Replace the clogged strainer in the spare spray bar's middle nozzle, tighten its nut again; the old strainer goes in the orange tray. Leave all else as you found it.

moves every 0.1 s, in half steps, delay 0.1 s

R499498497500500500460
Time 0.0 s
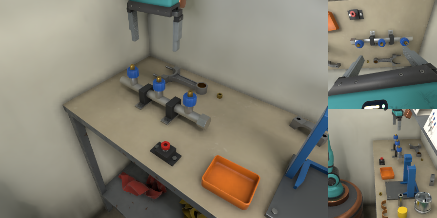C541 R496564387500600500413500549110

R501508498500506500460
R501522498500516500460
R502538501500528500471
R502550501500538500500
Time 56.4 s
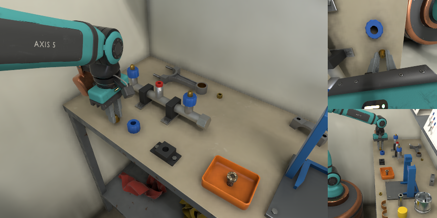C541 R465616373500600500449500414014

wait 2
R501494498
R503486499
R509458503
R521426507
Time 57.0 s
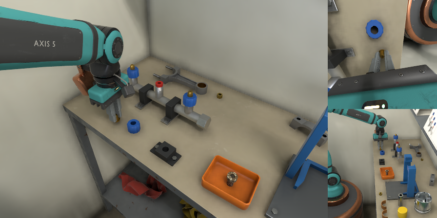C541 R465615373500600500450500414013

R542402519
R562392528
R583400540
R596410545
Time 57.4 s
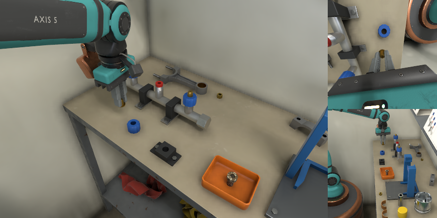C541 R472601376499600500450500414013

R608428549
R610446550
R598468546
R578486536
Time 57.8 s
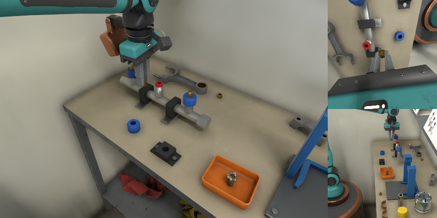C541 R489589384499600500449499414013

R551500523
R528506512
R511506504501500498500
hold
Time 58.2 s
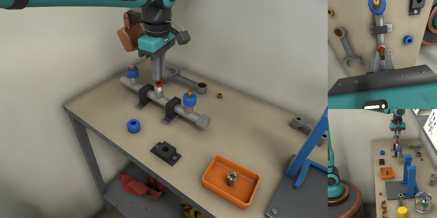C541 R498589388500600500450500414013

hold
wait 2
R501502498
R501506498
R501510498
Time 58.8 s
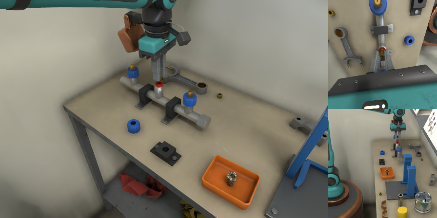C541 R498590388500600500449500414013

R498512499
R498512499
R498510499
hold
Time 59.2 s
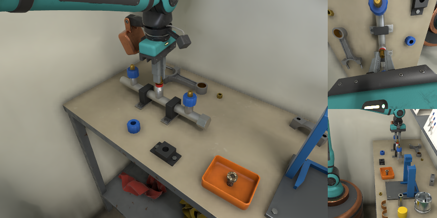C541 R498592389500600500449500414013

hold
hold
R499500497500500500527
hold
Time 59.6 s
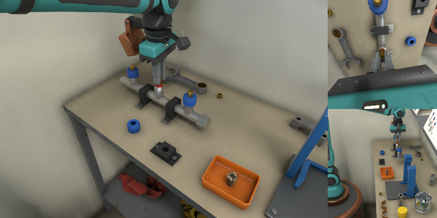C541 R498593389500600500449500414014

hold
hold
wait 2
R498480499500500500518
R497464497
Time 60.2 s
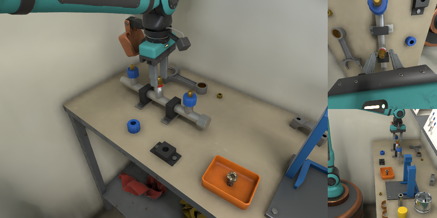C541 R498593388500600500449500414040

R487446483
R471444462
R449462435
R431488414
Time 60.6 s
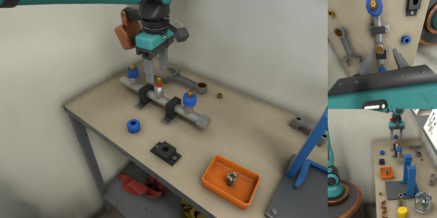C541 R495586386500600500449500414058

R425528405
R429560409
R443590427
R456608444
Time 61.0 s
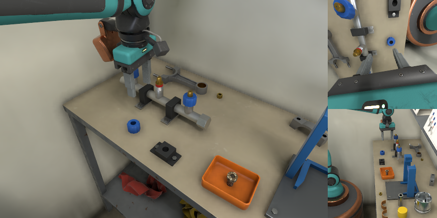C541 R484590371500600500450500414058

R474604465
R484588479
R493560489
R496538494
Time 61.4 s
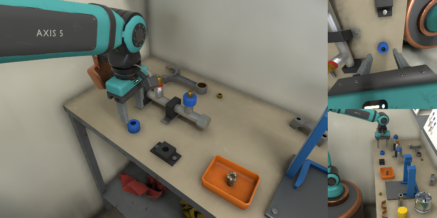C541 R480606366500600500449500414058

R499518497
hold
hold
hold
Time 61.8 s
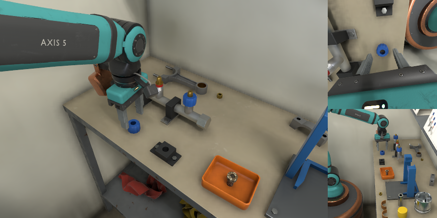C541 R479610366500600500449500414058

R499512497
R499526497
R499540497
R501542498
R501534498
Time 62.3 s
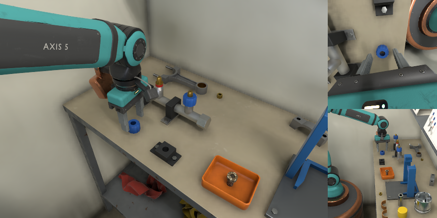C541 R479613365500600500449500414058

R501522498
R498510499
R498504499
hold
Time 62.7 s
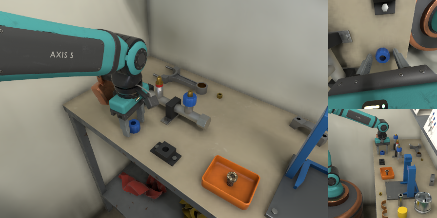C541 R480618365500600500449500414058

hold
hold
R499498497503500499460
R499498497503500499460
R499498497500500500460
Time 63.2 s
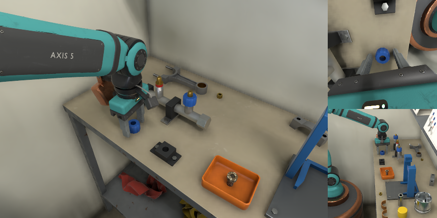C541 R479619366500600500449500414057

R501498498500500500463
R500498500
hold
hold
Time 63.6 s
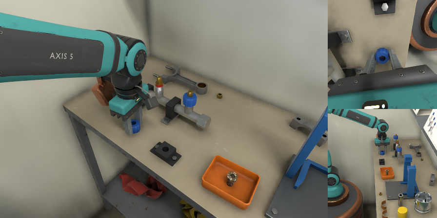C541 R480619365500600500449500414036

hold
R499496497
R500486500
R503456503500488500500
R509420512500476500500
R519390524500462500500
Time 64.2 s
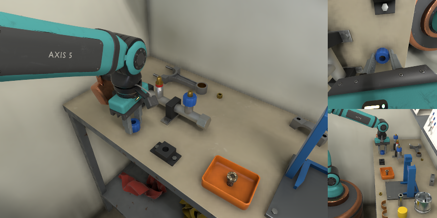C541 R480617366500600500450500413036

R530374536500456500500
R541374551500454500500
R550382562500452500500
R562398577498452499500
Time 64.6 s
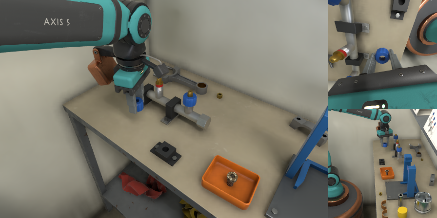C541 R484599371500600501471501404036

R567420586498452499500
R563462580498458499500
R551502565501466498500
R533530539501478498500
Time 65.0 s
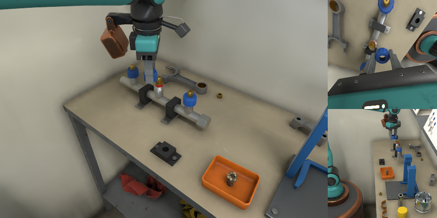C541 R494585383500600500497500400036

R517538519
R504530506
R500520500502498501500
R498512499
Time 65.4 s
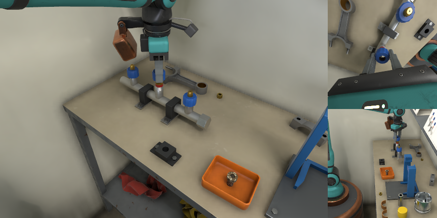C541 R498590388500600500506500400036

hold
R499500497500500500500
hold
hold
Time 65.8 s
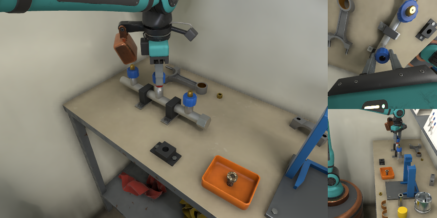C541 R498592388500600500507500400036

hold
R500498500
R500502500
R500504500
R500508500
R498510499
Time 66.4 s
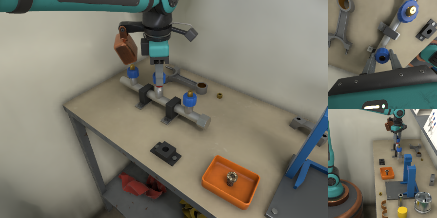C541 R498592388500600500507500400036

R498512499
R498514499
R498514499
R498514499
